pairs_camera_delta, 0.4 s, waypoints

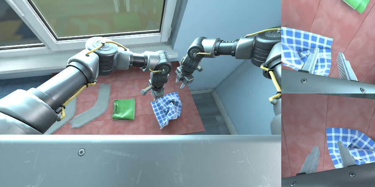R 262 -64 771, 0 48 88, 42 79 -44, 42. L 85 19 726, 0 48 88, -32 -83 45, 42. Base. Head 0 61. Camera 1549, 0 -48 -88

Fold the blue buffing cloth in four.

R: position x=+10 y=+61 z=+92 rotation rx=-1.9 ry=+0.7 rz=-0.3 | L: position x=+7 y=+51 z=+98 rotation rx=-2.0 ry=+0.7 rz=-0.5 | base forward=+0 left=+0 turn_left=+0.0 | head pan=-0.1 tilt=+0.0
